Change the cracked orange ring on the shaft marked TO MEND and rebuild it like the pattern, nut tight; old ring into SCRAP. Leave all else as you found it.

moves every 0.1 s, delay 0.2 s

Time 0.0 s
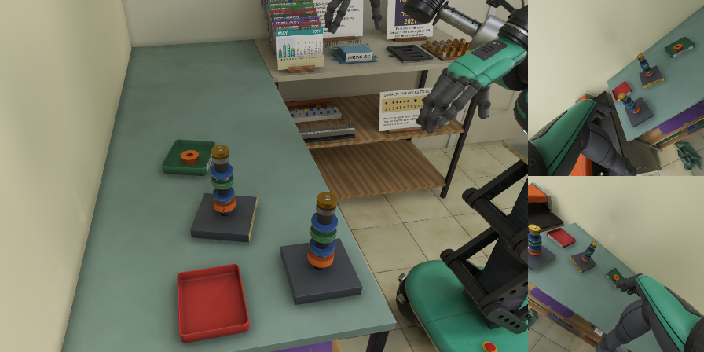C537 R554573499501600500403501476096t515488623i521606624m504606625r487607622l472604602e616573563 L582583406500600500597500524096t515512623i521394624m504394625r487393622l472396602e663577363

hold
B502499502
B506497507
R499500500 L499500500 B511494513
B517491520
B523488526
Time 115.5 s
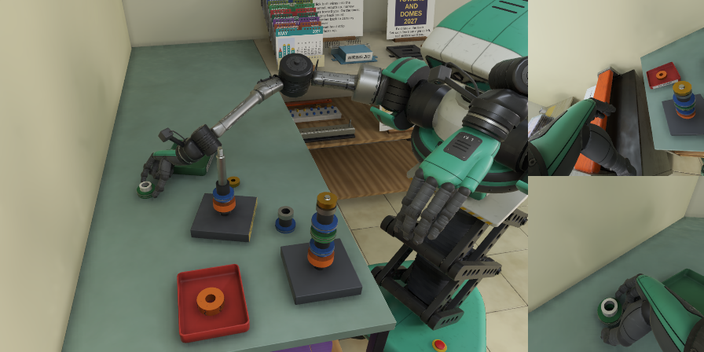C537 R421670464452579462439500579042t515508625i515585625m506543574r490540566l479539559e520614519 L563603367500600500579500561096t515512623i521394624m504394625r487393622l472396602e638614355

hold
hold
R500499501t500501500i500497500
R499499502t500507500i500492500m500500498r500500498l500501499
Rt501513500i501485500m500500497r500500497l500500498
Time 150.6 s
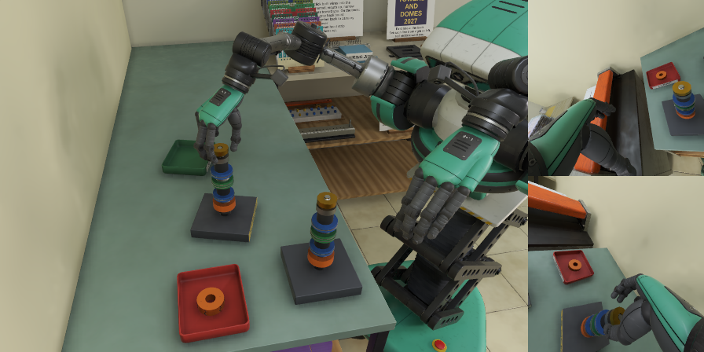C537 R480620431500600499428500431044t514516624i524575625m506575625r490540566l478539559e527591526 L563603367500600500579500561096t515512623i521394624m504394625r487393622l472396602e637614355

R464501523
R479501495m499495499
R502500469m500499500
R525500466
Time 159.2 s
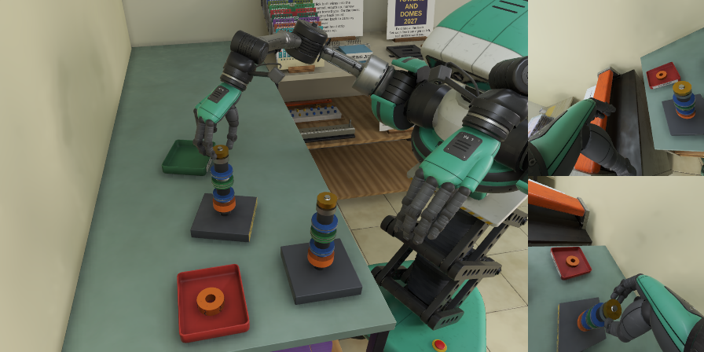C537 R476621436500600500428500431030t516525624i524571625m506570624r490540565l479539559e528592529 L563603367500600500579500561096t515512623i521394624m504394625r487393622l472396602e638614355

Rt501523493i498489497m500490497r500500497l501501498
R500499500500503500500l501501498
R500499500500515500500t501524493i499487497m500488497r500500497l501501498
R500499500500529500500m500489497r500501497l500500498
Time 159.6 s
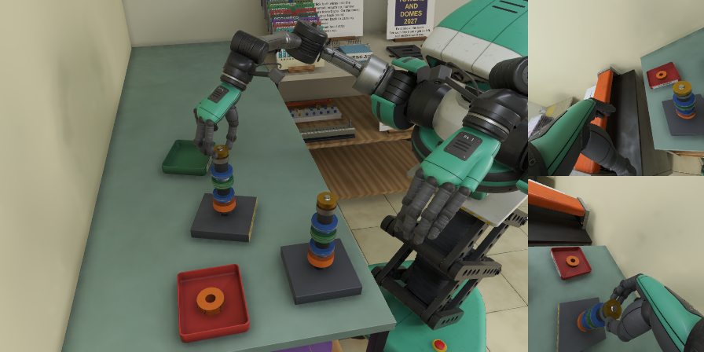C537 R476621436500600500428500431029t516526624i524570625m506570624r490540562l479540556e528592529 L563603367500600500579500561096t515512623i521394624m504394625r487393622l472396602e638614355

R500499500500536500500e505483484
R500500501500537499500t503520495i498491498m499490497r500501498l500500498
R500500501500537499500t503515496i498493498m499492497r500501498l500501498
R500500501500535500500t503517495i498492498m499491497
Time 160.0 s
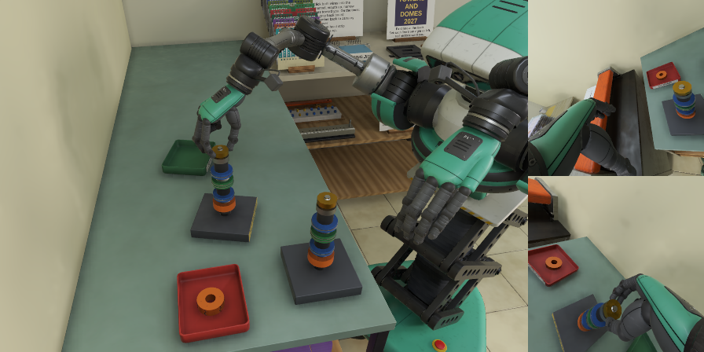C537 R476621436500600499405500468029t514526624i525569625m507570625r490541558l479540553e529586523 L563603367500600500579500561096t515512623i521394624m504394625r487393622l472396602e638614355

R500500501500524500500t504531488i498485495m499485494r499501500l500501500
R500500501500514500500t507545478i497477492m499478491
R500500501500518499500t507545477i497477492m499477490r499501500
R500500501500526499500t507546477i496476492m499476490r500501499e505493474
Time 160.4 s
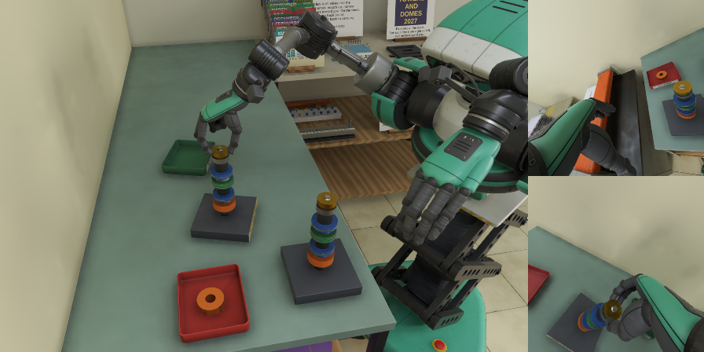C537 R476621436500600499400500507029t514526624i524569625m506570625r490542557l478541551e530583515 L563603366500600500579500561096t515512623i521394624m504394625r487393622l472396602e638614355

R500500501501529499500l500500499
R500500502501530500500t507546476
R501500502500531500500t507544478i497478492m501478490
R501500502500529499500t507542480i497479493m501480491
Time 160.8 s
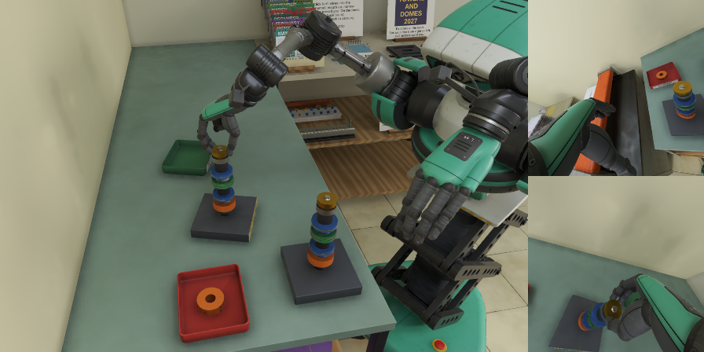C537 R476621436500600499408501540027t515526624i524568625m504569625r490543556l478542552e532581505 L563603366500600500579500561096t515512623i521394624m504394625r487393622l472396602e638614355

R501500502500518499500t506539482i497481493m501481492
Rt507538484i497482494
Rt507537484m500482493
Rt508536485i497483495
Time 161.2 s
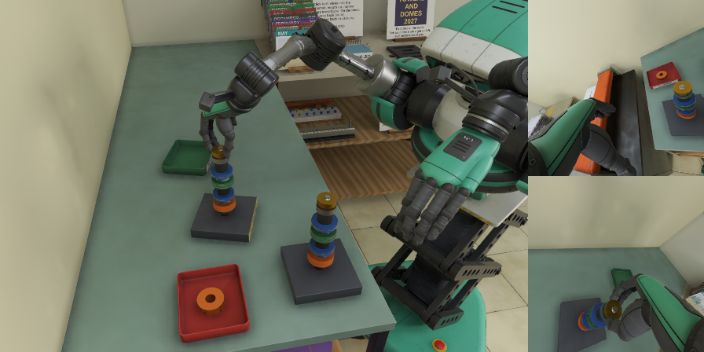C537 R475621436500600500430500572027t513526624i524568625m506569625r490543556l478542551e534582494 L563603366500600500579500561096t515512623i521394624m504394625r487393622l472396602e638614355

Rt505528490i497487496m499487495
Rt502510498i499496499m499495499
Rt500499500i500501500m499500500
Rt500499500m500501500
Rt500499500i500502500m500502500
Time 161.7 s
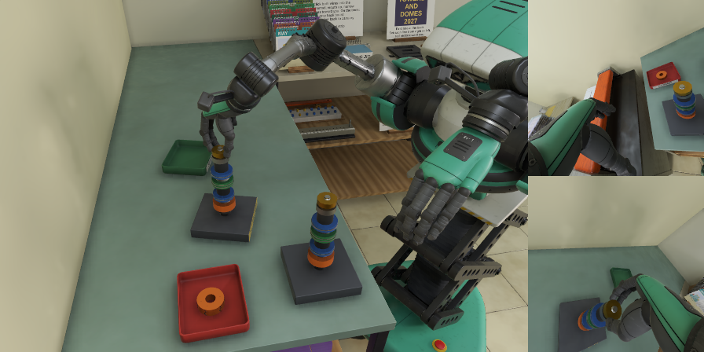C537 R476621436500600500430500572029t514525624i525568625m506570625r490543556l478542551e534582493 L563603366500600500579500561096t515512623i521394624m504394625r487393622l472396602e638614355

Rt500499500i500502500m500502500
Rt500495500i499505500m500505500r500499501l500499501
Rt500489500i499512500m500511500r500498504
Rt501490500i499510500m500509500r500499504l501498505
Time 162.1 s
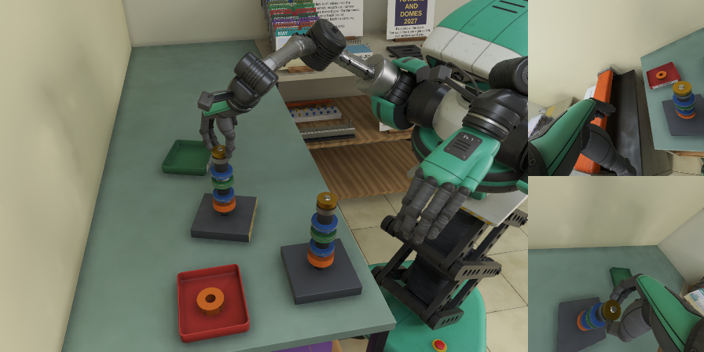C537 R476621436500600500430500572035t514522624i525571625m506572625r490543556l478542551e534582494 L563603367500600500579500561096t515512623i521394624m504394625r487393622l472396602e638614355

Rt501495500i500504500m500504500r500499507l501499503
Rl501499503
Rt500501500i500499500r500499505l501499504
Rt500501500r500500502
